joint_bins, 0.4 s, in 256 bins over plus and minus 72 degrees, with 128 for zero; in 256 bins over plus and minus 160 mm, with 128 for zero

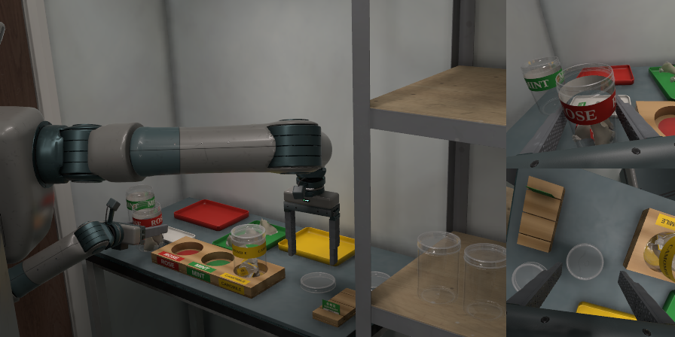R joints 67 101 -87 104 90 -70 -151, 345 -680 93, 0 1 -100, 43 90 1, 104. L joints 14 -6 -60 101 -42 -57 -131, 575 -208 71, 90 -34 -27, -35 -94 0, 79. Torso joints 774. Base. Camera -1295 -772 871, 94 13 -32, 12 -99 -6

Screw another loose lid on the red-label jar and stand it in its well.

127 128 127 126 128 131 126 206 128 128 128 128 128 128 128 129 128 128 128 128
